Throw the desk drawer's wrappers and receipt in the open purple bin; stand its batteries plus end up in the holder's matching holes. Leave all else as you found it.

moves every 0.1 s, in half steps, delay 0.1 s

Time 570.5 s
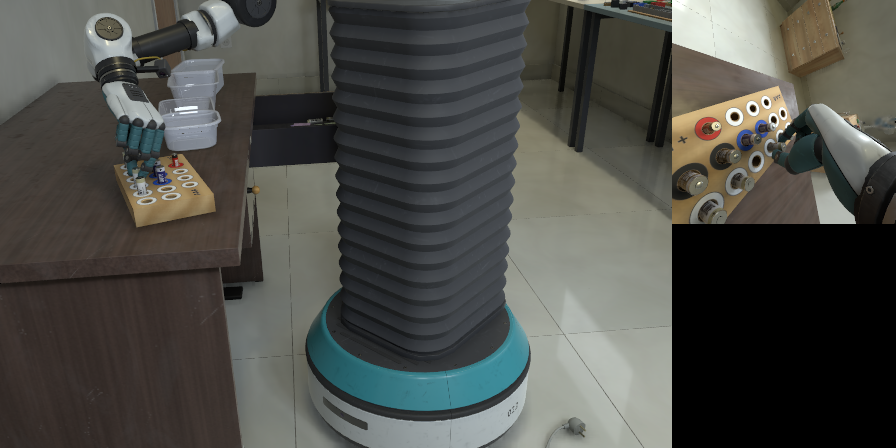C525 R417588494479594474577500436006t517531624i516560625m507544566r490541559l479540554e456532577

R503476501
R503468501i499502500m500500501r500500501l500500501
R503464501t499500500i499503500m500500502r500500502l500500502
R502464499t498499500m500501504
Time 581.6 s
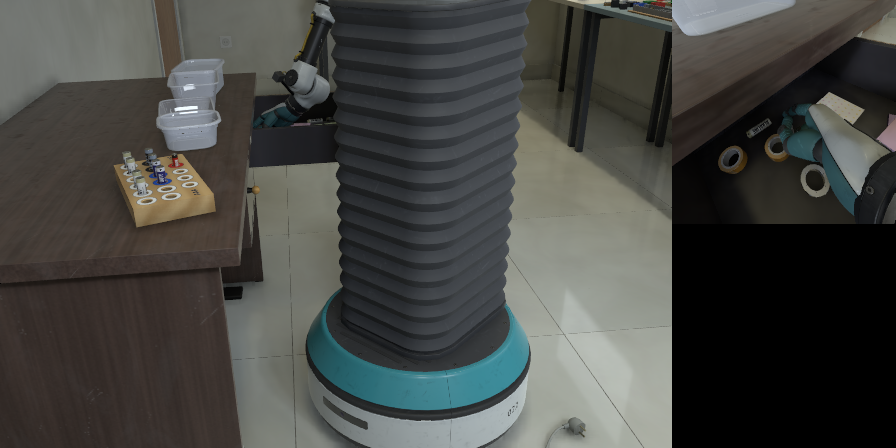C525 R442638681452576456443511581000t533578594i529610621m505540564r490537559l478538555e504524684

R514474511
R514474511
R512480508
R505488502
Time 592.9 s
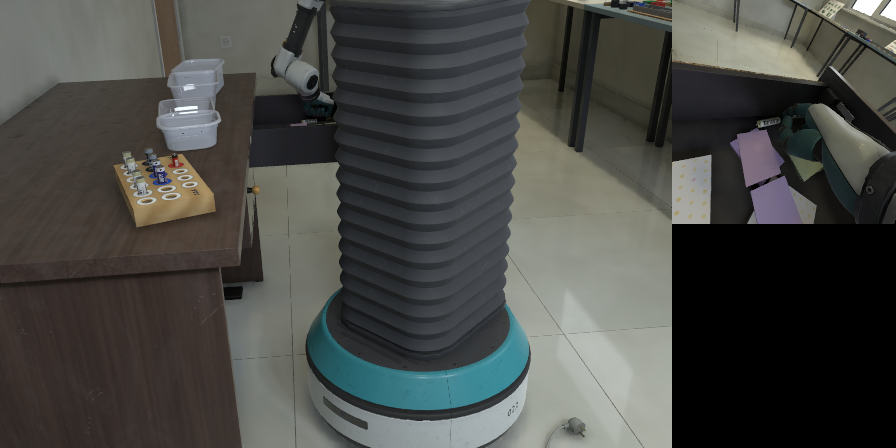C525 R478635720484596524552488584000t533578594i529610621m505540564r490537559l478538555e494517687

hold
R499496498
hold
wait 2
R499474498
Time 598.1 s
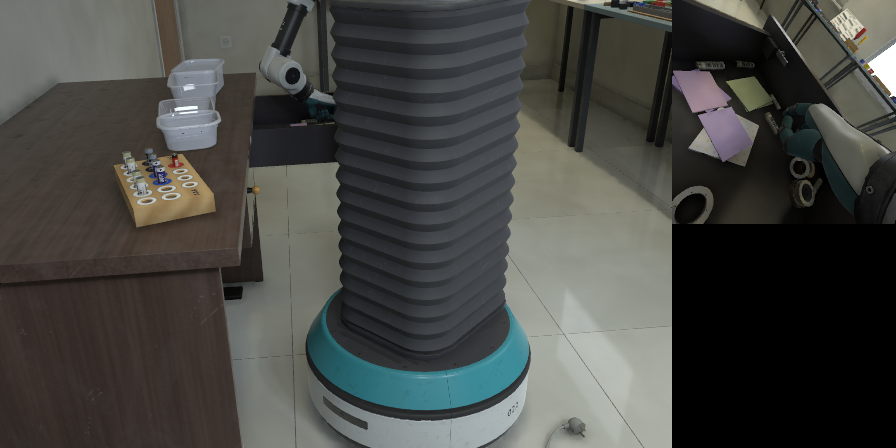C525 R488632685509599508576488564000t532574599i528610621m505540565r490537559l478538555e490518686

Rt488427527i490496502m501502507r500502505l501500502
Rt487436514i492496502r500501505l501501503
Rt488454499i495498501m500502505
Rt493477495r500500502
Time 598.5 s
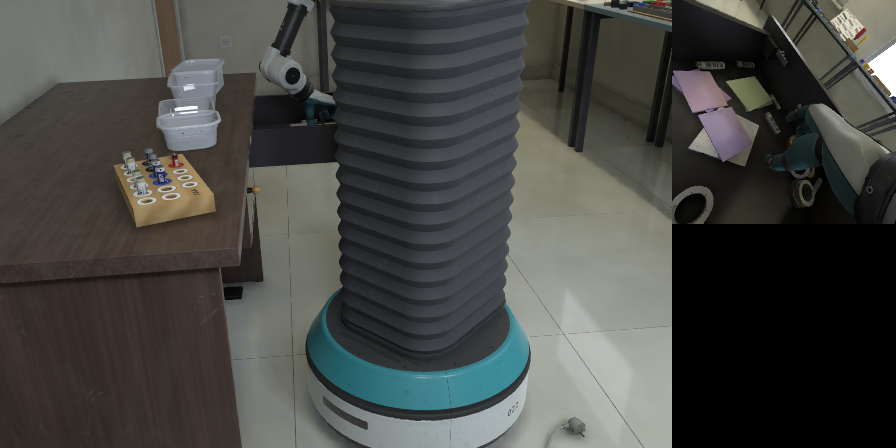C525 R488632685509599508576488564056t520504627i517607623m506542571r490539563l478538557e490518686

Rr500501501l501500501
Rt499496499r500501501l501500501
R500484500t499515501i499489501r500502502l500501501
R499464498t500517501i500488501l500501501
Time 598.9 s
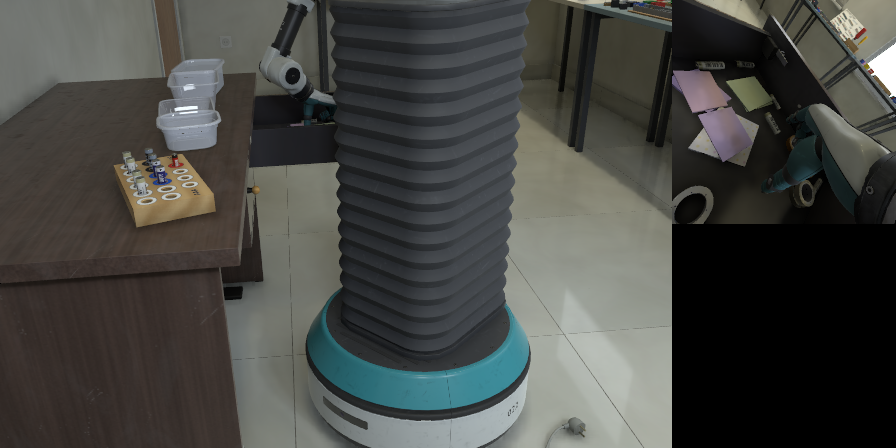C525 R488632685509599508576488564071t515488623i515604624m506543574r490539565l479538559e490517686

R502448505498488495500t500514501i500487501r500501501
R508448514490468487500i500489500
R514466527483446477500t500505500i500494500r500500499
R516492536478428470500t500505500r500499500
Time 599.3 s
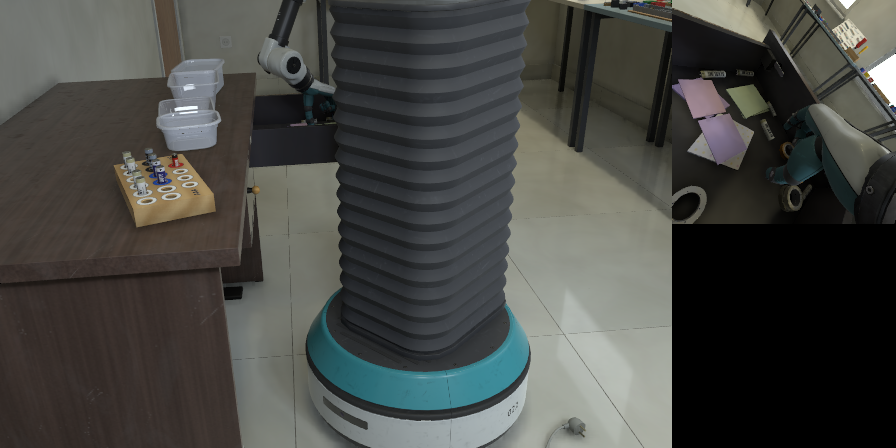C525 R488623687514599505566487574045t515505625i515586626m506543574r490540566l479539559e485507689

R515512539476424467500i500498500r500499500
R515520537476426467500i500495500r499500500
R513522529481434471500i500498500r500501500
R511520524484444479500t500504500i500496500
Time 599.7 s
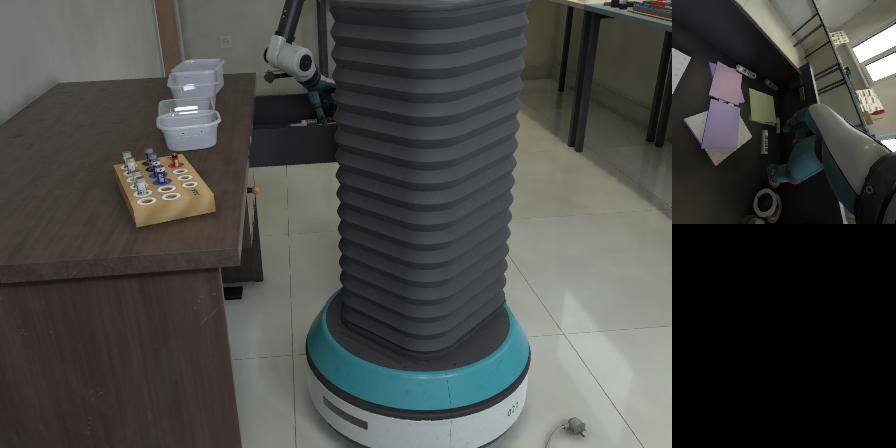C525 R492626694534594501520492598038t515510625i515583625m506543574r490540566l479539559e489509690

R507518516488456483500t500501500i500501500
R505514511491470489500t500499500
R502508504493482494500t500498500
R500502500
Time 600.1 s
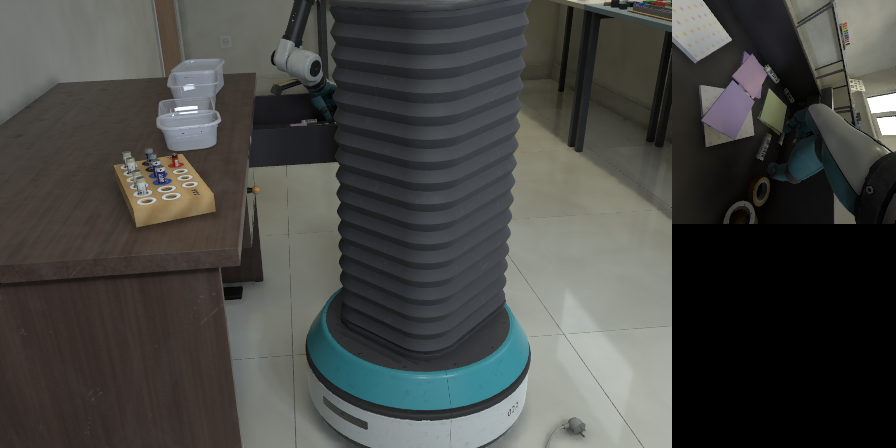C525 R494629698543590504493499600038t515511625i515583625m506543574r490541566l479539560e493511690

hold
hold
hold
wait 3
R500516496501498502500
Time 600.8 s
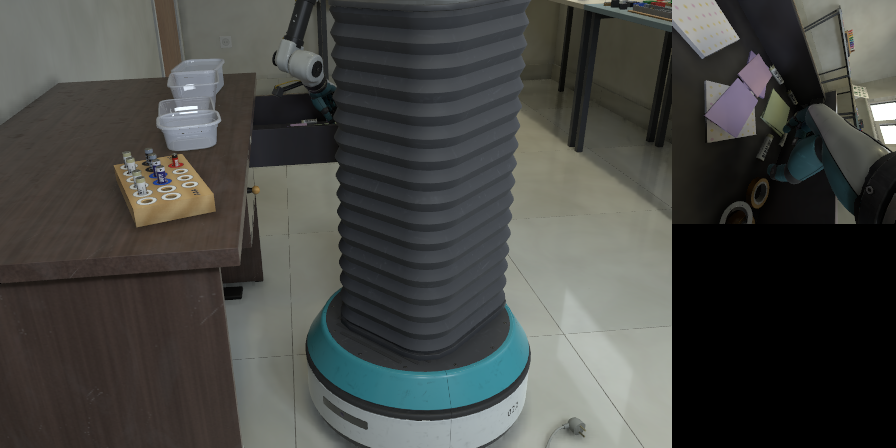C525 R494630698543590504491500600038t515510625i515583625m506543574r490541566l479539560e493511690

R501532493501496502500
R501536493501496502500
R500526496
R501518497
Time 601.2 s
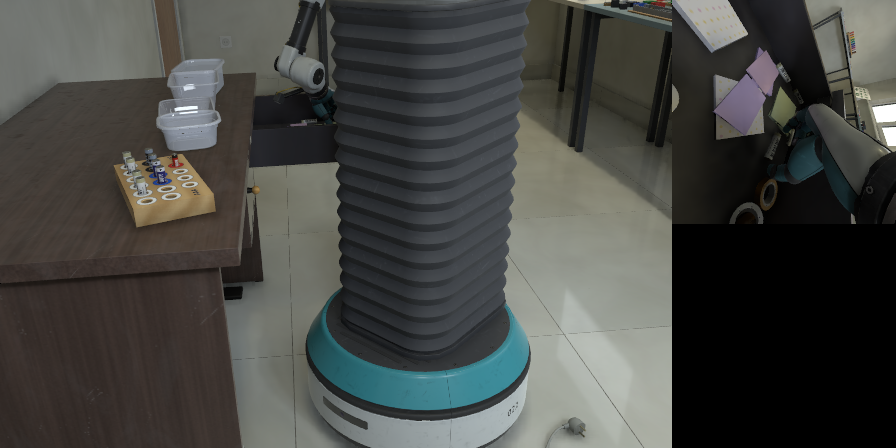C525 R494636697542591505489500599038t515510625i515583625m506543574r490541566l479539560e497517687

R499512498
R501506497
hold
hold
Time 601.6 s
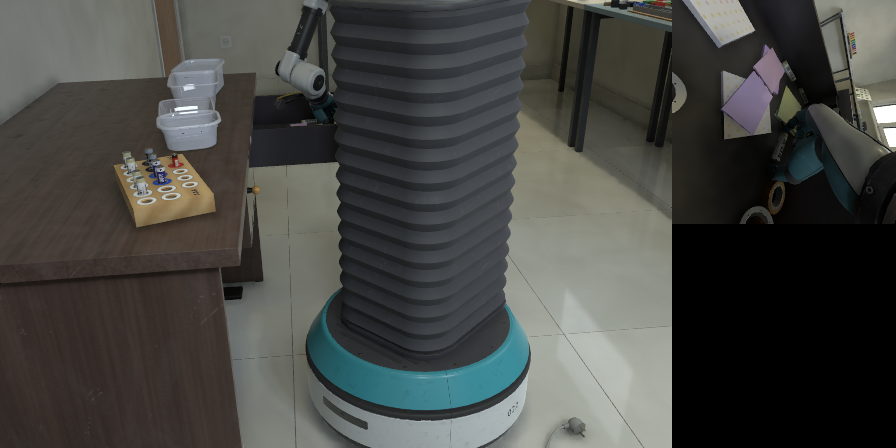C525 R494638697542591505489500599039t514510625i515583625m506543574r490541566l479539560e498519687

Rt501505500i500495500
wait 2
Ri501495500
Ri501495500
Ri501495500
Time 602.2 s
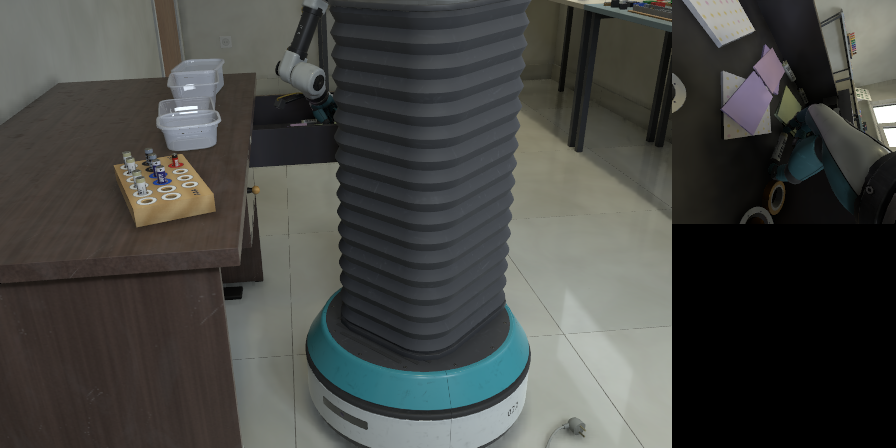C525 R494638697542591505489500599036t514511624i514580625m506543574r490541566l479539560e498519687

Rt502499500i501495500
Ri501495500
Ri501495500
Rt501500500i500495500
Ri500494500
Ri501494500
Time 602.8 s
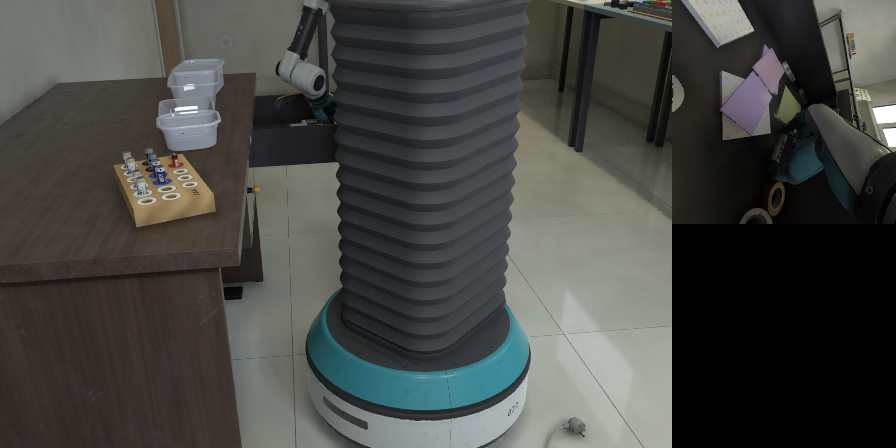C525 R494638698542591505489499599034t514511624i514577626m506543574r490541566l479539560e498519687

Ri501494500
Ri501493500
hold
Ri501492499
Ri501492499
Rt501502500i501496499
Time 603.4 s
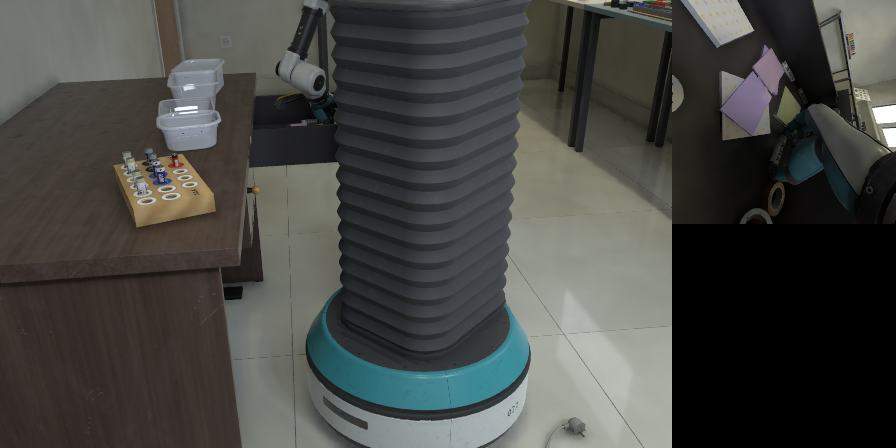C525 R494638698542591505489499599033t514511624i514574626m506543574r490541566l479539560e498519687

Rt501507500i501493499m500500499r500500499l500500499
Rt502511499i502488498m500500497r500500497l500500497
Rt502513499i502486498l501500497
Rm500500497r500500497
Ri502486497m500500497r500500497l501501498
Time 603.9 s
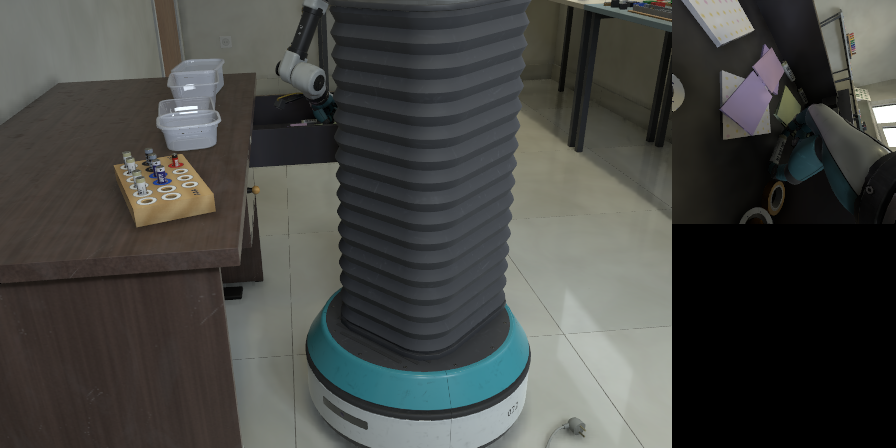C525 R494638698542591505489499599031t514512624i514573626m506543570r490540562l479539556e498519687

Rm500500497l500500498
Rt502513499m500500497r500500497l500500498
Rm500500497l500500498
R500492496m500500497r500501497l500501498
R500476496
R501458497501510502500t501513499m500501498r499501498l500501498
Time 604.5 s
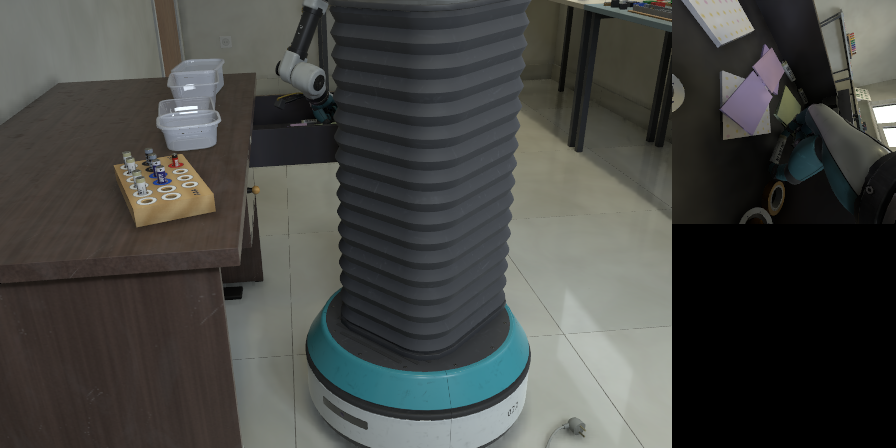C525 R494637697542591505489500599031t515512624i514572625m506543565r490541558l479540553e497518687

R500444496505532506500
R496444491509556511500
R492448486515578513500i502487498m500501499r500501499l500501499
R483454481517588508500
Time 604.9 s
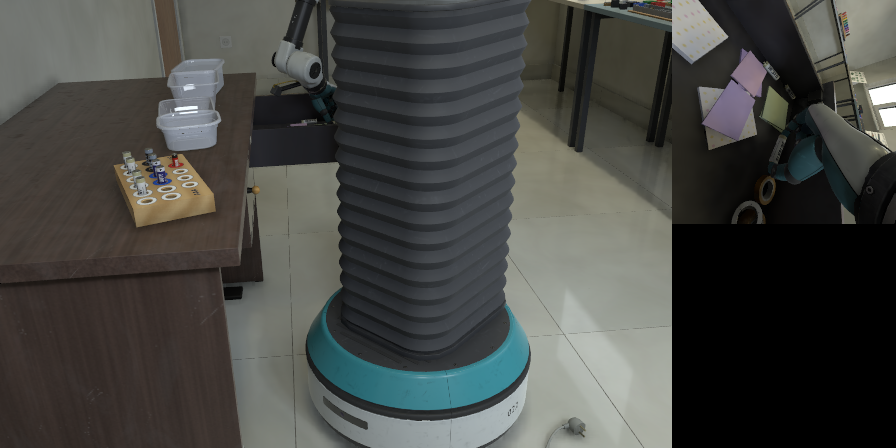C525 R493627696536593497521495598032t515512624i515572625m506545563r490542557l478541551e489509690

R471454476515592500500
R460448470511590491500
R451442465503588483500
R441438461494582481500
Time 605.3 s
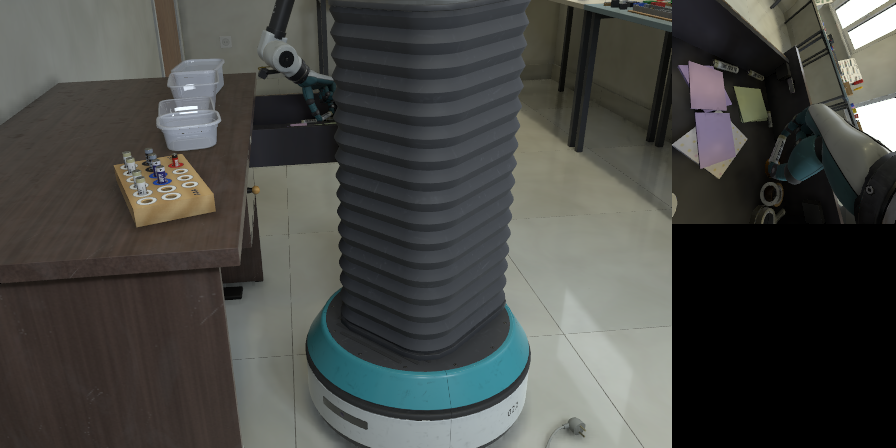C525 R486618690534593484572485568032t515512624i515572626m506545563r490542556l478542551e479504688

R432434460485578481500
R425428459475574483500
R418426460468570488500
R413428462462566498500
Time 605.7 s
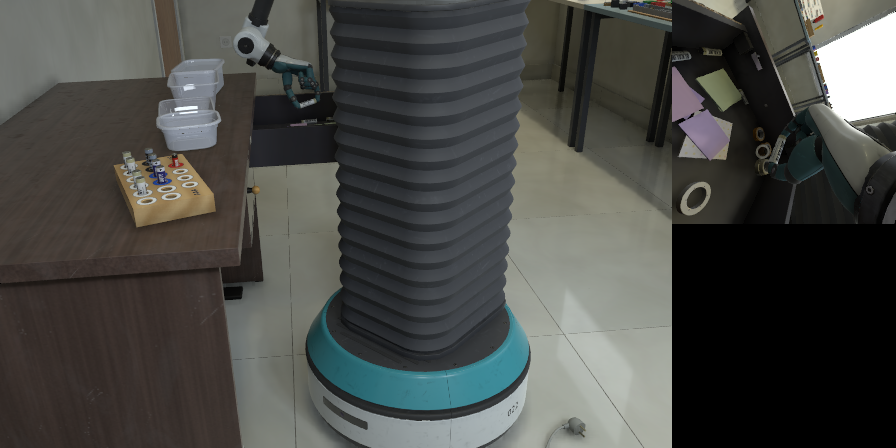C525 R472605682530585456594481527032t515512624i515572626m506545563r490542556l478542551e473500687

R407430465459562505500
R400440468459560516500
R396456472465556525500
R410480479475546527500
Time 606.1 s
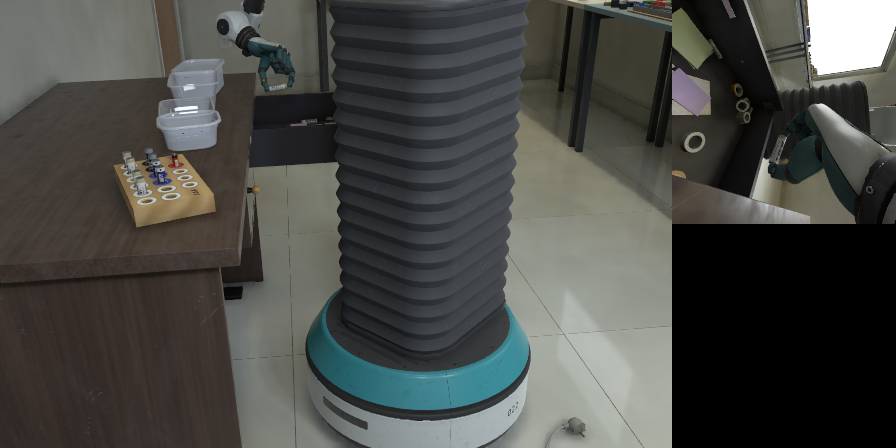C525 R452594675500571429599491492032t515512624i515572626m506545563r490542556l478542551e473501687

R439504486483528521500
R470520492491512513500
R489524494
R498522495
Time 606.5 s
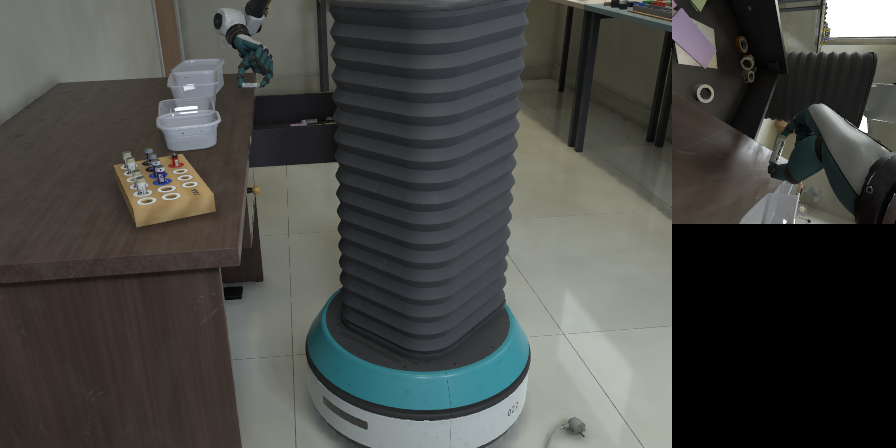C525 R442596673485564425598500480032t515512624i515572626m506545563r490542556l478542551e476512684

R502518495
R502514495
R503510497
R503504497
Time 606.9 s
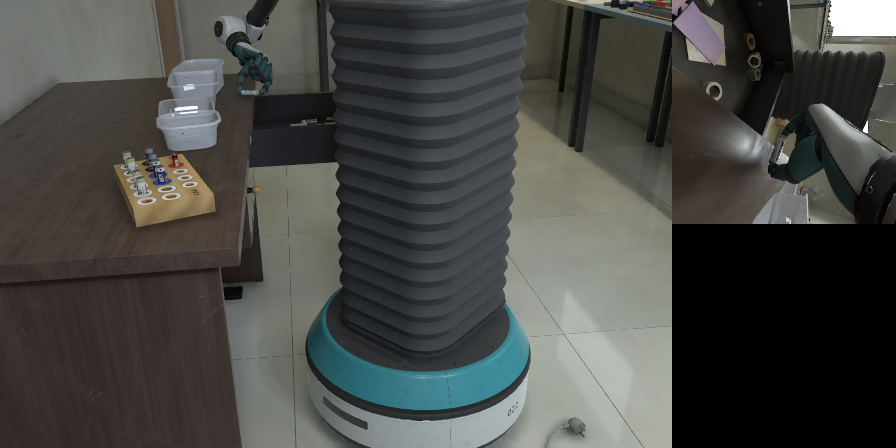C525 R442600673484564425598500480032t515512624i515572626m506545563r490542556l478542551e476518680

hold
hold
R502496495
hold
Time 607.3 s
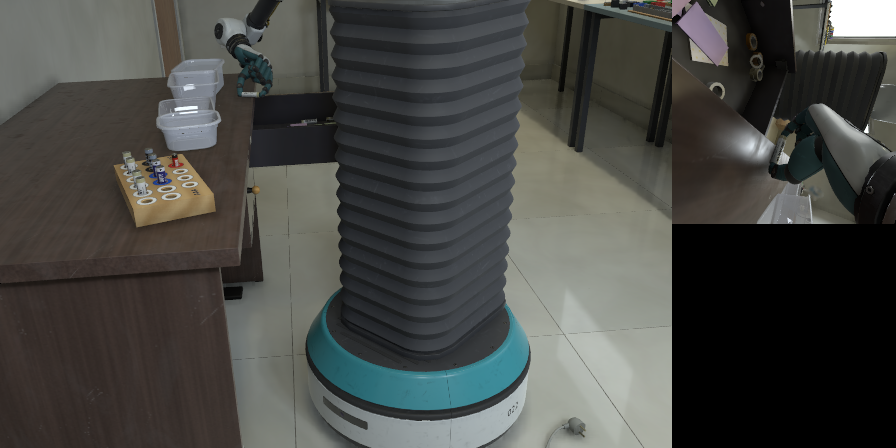C525 R442601673484564425598500480032t514512624i515572626m506545563r490542556l478542551e475519680

Rt501510499i501490498r500501500
Rt500503500i500497500
R503494497t500499500i500501500r500499500
R502492495t500497500i500503500r500499500
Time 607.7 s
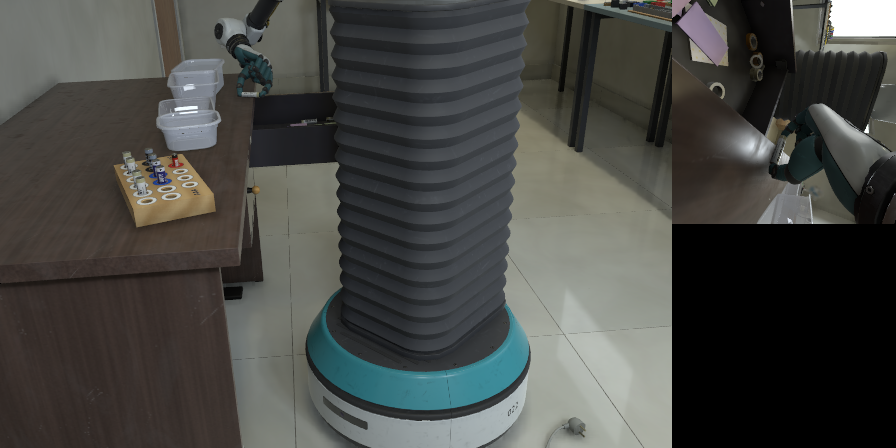C525 R442601673484564425598500480034t513511624i514573626m506545563r490543556l478542551e476519680

R502490495t501495500i501505500
R502486495t501495500i500510500m500499505r500499504l500498504
R503482497t501500500i500507500m500499506l500499503
R503474497t501504500m500500506r500499507l501498505
